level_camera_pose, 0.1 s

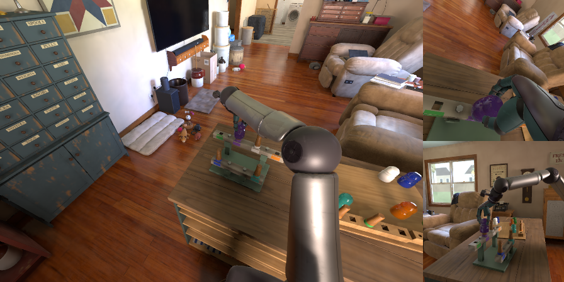R 141 502 631, 0 100 1, 73 0 68, 41, tips 16 19 124, 24 74 125, 6 75 125, -9 40 59, -21 40 53. Base. Camera 735, 0 69 72, 100 0 0
R535626408500600501573500568041t500500500i500500500m500500500r500500500l500500500 B500500500

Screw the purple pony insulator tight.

R535625408501600501595498531028t499500500i501501500m501502500r500500501l500500501
